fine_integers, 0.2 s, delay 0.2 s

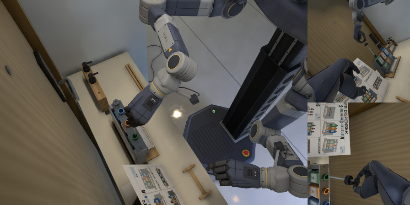R 601 0 350, 36 -46 -81, 79 61 1, 8, tips 16 31 124, 15 63 125, 7 45 62, -10 43 56, -22 42 51. L 438 264 252, 44 -37 -82, -62 53 -58, 26, tips 15 -18 125, 15 -76 125, 6 -43 74, -10 -40 66, -21 -39 60. Base. Camera 707 345 1058, -23 -44 -87, -87 49 -1
60069,-11,34994,11369,22874,-3530,831,1573,3079,12380,1519,6329,12500,651,4491,6247,-1020,4331,5591,-2198,4220,5095,43843,26379,25159,-11698,25105,-7945,2598,1498,-1838,12457,1518,-7558,12546,638,-4315,7424,-972,-3981,6624,-2132,-3915,5988,0,0,0

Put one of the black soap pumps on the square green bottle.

60124,-79,33914,11314,22907,-3710,0,1576,4379,11980,1699,5021,12108,649,4495,6241,-1033,4351,5573,-2159,4227,5104,43866,26353,25161,-11694,25104,-7931,2627,1514,-1870,12464,1487,-7520,12466,561,-4321,7389,-975,-3973,6618,-2091,-3846,5939,-15,0,-1
